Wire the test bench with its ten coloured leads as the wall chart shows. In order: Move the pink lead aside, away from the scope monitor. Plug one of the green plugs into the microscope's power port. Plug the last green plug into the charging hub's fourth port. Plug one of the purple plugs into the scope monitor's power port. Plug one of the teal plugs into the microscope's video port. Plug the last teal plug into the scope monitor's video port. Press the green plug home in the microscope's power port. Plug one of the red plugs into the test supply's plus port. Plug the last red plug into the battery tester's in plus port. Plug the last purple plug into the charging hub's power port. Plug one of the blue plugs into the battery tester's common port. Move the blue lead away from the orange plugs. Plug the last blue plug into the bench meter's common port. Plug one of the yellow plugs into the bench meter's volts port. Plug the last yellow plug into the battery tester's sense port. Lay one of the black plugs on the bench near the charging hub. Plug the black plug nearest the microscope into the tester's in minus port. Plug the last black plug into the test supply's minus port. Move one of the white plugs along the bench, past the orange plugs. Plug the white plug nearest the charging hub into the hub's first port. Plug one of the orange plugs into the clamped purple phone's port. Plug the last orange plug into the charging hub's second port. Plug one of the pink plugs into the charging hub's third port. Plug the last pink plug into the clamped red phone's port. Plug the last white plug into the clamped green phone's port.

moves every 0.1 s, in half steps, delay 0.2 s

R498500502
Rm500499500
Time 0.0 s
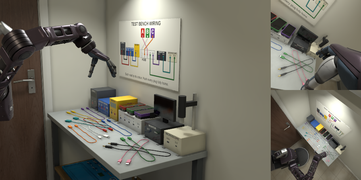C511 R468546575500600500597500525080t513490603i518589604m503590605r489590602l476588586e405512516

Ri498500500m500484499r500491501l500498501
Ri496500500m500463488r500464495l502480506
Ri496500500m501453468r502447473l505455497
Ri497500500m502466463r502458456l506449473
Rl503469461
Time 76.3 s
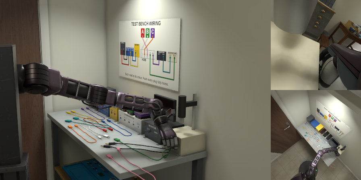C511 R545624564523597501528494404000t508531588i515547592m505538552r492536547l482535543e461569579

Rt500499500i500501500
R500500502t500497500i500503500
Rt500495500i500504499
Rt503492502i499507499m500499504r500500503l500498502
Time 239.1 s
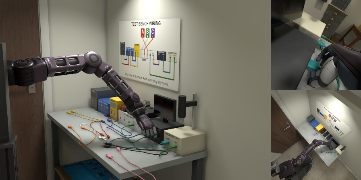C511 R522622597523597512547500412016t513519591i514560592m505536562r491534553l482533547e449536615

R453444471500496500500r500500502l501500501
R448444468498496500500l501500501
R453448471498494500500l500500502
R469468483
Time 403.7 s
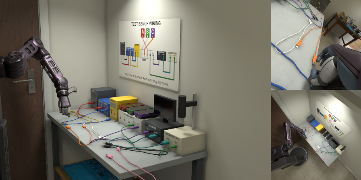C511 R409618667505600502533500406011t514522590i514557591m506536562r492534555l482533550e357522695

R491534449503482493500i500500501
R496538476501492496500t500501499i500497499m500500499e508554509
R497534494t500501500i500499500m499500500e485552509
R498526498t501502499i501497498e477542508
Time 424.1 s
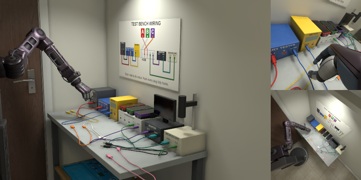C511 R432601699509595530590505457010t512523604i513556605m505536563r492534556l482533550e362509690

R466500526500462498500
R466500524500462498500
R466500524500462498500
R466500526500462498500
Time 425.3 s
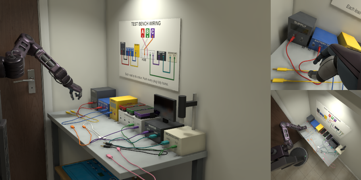C511 R411602715488595528594501534010t512523604i513556605m505536563r492534556l482533550e345517693

R466504526502462500500
R466518526502464498500
R468538526502464498500
R480564515502476500500
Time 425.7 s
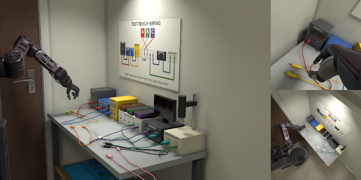C511 R404603721482595524581500559010t512523604i513556605m505536563r492534556l482533550e343520693

R493576505e515568516
R498554498
hold
R497500496
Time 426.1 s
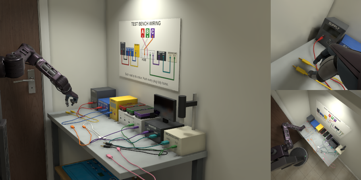C511 R400616725478595521569500572010t512523604i513556605m505536563r492534556l482533550e344531696

hold
hold
R489518510500494500500
R479536520500488500500
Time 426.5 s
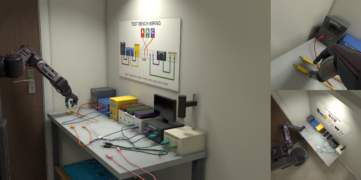C511 R399617725478595522569499572010t512523604i513556605m505536563r492534556l482533550e344534697

R479542518500490500500
R488536510500494500500
R494530503
R498522498
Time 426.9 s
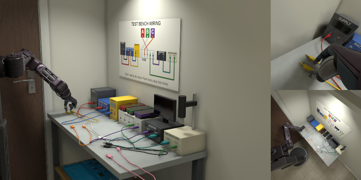C511 R396624728477595520565500576010t512523604i513556605m505536563r492534556l482533550e343539697

hold
hold
R500504498t500504500i500495500
hold
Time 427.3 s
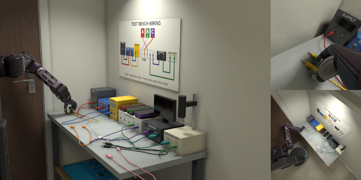C511 R396627728477595520564500576010t513523604i513556605m505536563r492534556l482533550e343543697

Ri500495500
Rt500504501i501493500
Ri501493500
Rt500504500i501492499
Rt500506500i501491499
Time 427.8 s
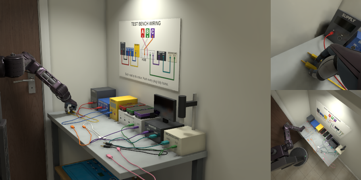C511 R396627728477595521565499576005t513527604i513553606m505536563r492534556l482533550e343543697

Rt500504499i501494498
Rt500508497i502489496m500500498r500500498l501500499
Rt500512495i502485494m500500497l501500498
Rt500513495r500500497
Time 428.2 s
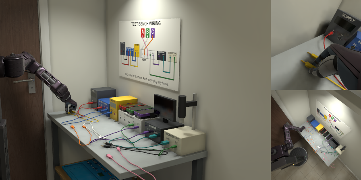C511 R396627728477595520565499576001t513529605i513549607m505536563r492534556l482533550e344543697

Ri502487495m500500497l501500498
Rr500500498l500500498
Rm500500497r500500498l500500498
hold
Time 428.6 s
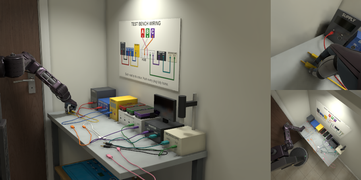C511 R396627728477595520565499576000t513529604i513548606m505536559r492534553l483533548e344543697

Rm500500497r500500498l500500498
R500494498t501518494i503483493r500500498
R503476495t501519493i503482492m500500498r500500498l500501498e508472501
R509450490t502516494i503484493m500500498r500501498
R512428486t501510497i500489496
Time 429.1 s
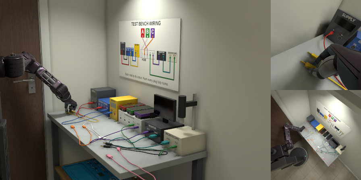C511 R396627728477595520565500576000t513530604i514548606m505537555r492534550l482533545e343543697

R513414484500502500500t504508498i498491497m500501499l500501499
R513408484500506502500r500501499
R511414482500514502500t504511497i501488496e497422482
R507426483502528502500t502513496i502487495e486428478
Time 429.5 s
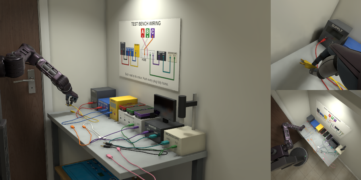C511 R399614726477595520565500576000t511529604i514548606m505537554r492535548l482534544e344531696

R501440484502536502500t502515495i503485494m500500499r499501499e478438475
R500452486505538503500t502516494i503483493e484438474
R498458486505540503500t502515494i502486494e497432470
R498460486502540502500t501509497i501491497e496432466
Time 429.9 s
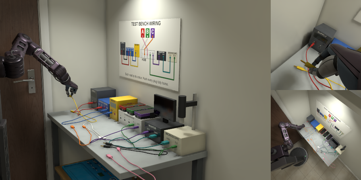C511 R401598723480594526579500561001t514529605i514547606m505538553r491536547l482535543e342517692

R498460486502540502500t501510497i502490497e483450468
R498460486502540502500t501509497i501491497
R498460486504540501500m500500501
R498460486504538501500t501510497i501489496
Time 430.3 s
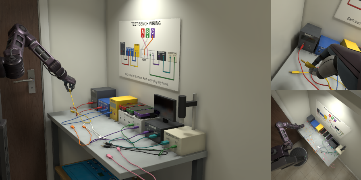C511 R401590720487593534593500536001t514529604i514548606m505537552r491536547l482535543e339504686

R498460486504538499500t501509497i502490496
R496460488504540499500r500500501
R496458488504540499500t501510497
R496460488504540499500t501510497i501491497
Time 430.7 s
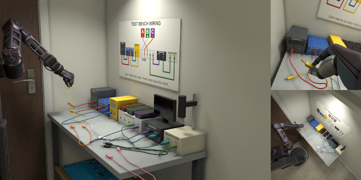C511 R401581718497592539600500508001t513529604i513548606m505538553r491536547l482535543e335497679

R498460488504540499500
R496460488504540499500e502472473
R496460488504538499500t501509497e510470474
R498460488504538499500e516472477
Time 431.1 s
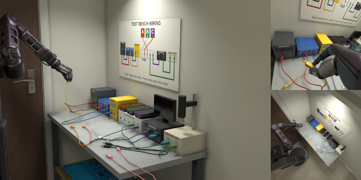C511 R401573716509591541598500479001t513529604i513548606m505538553r491536548l482535543e332491673

R498460486504540499500e521474478
R498462488504540497500t501510497i502489496e525476482
R496460490504540497500e530478485
R496460490504540497500t501512497i502488496r500500499e534480486
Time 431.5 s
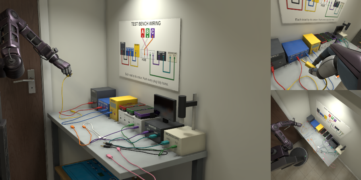C511 R401565714521589540588500453001t513529604i513548606m505538553r491536548l482535543e335485668

R496460488504538497500t501514496i502486495m500500499e535484488
R498460488503538495500t502515494i503484494e526490496
R498460490501540496500t502517494i503482493e516496501
R496460490502540498500t502518493i503481492e513502506
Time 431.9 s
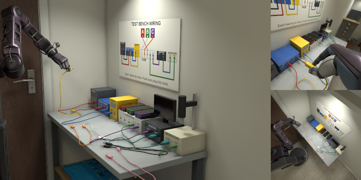C511 R401557712533588534572500430001t513530605i513548606m505538553r491536547l482535543e341481665

R497470492502532498500i500480491e509502505
Rt505517493
R499496496t507515495i501483493
R498500498500500500500t506510497i501489496
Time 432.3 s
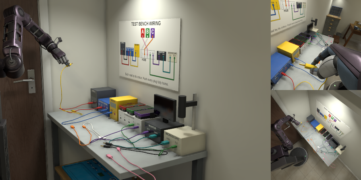C511 R401550710543587526552500415000t511530604i514547606m505538553r491536547l482535543e344480665

R498498498t504509497i501492497
hold
Rt500509497m500500501
Ri502490497
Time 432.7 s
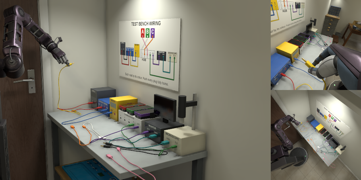C511 R401550710543587526552500415001t515529605i513548606m505538552r491536547l482535543e344481665

hold
hold
hold
hold
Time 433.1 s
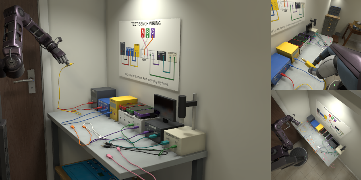C511 R401550710543587526552500415001t515529604i514548606m505538553r491536547l482535543e344480665

hold
hold
hold
hold
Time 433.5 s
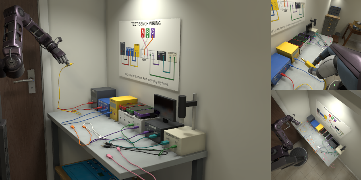C511 R401550710543587526552500415001t515529604i514548606m505538553r491536547l482535543e344480665

hold
Rt499509497
hold
R509510490500500502500
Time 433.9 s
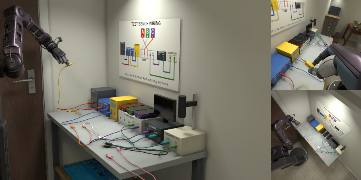C511 R401550710543587526552500415001t515529604i514548606m505538553r491536547l482535543e344480665

R529530477501500504500
R549550463501500506500
R559562455499498508500t501509497i501489496
R563568453500498510500t502511496i502487495
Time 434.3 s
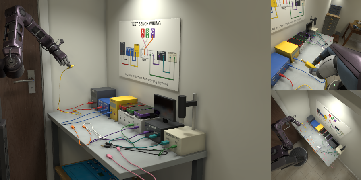C511 R404552708542587526552501415001t513529604i514548606m505538553r491536547l482535543e346480666

R563566453502498510500t502513496i502485494e561512514
R563568453502498510500t502515495i502484494m500500499
R563566453500498510500t502517494i503483493
R563566453499498508500t502519493i504481492
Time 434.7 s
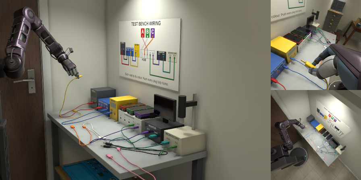C511 R419568698534590527553505415001t514529604i513547606m505538553r491536547l482535543e356482669

R563566453501498508500
R563566453501498508500
R563566455500500510500
R563568455500500510500
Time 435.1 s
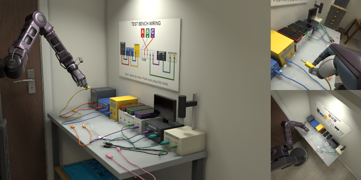C511 R432583689527592527554509416000t514530604i513548606m505538553r491536547l482535543e369488673

R562570457501498508500
R559574466501498506500
R553582479501498504500
R545586492501500504500
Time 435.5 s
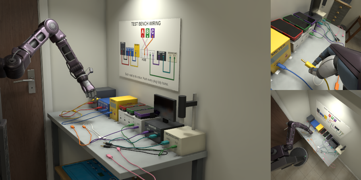C511 R445598680521594528554513417000t514530604i513548606m505538553r491536547l482535543e384497676

R533584505
R522564509
R509534507e517534505
Re508510499
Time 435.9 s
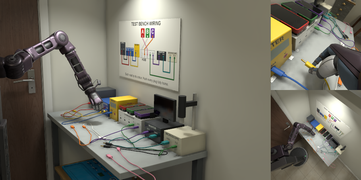C511 R454615679518594527553514417000t514530604i513548606m505538553r491536547l482535543e396513679

Rt501513496i503486495
Rt500508498i502491497
hold
Rt500509497m500500501
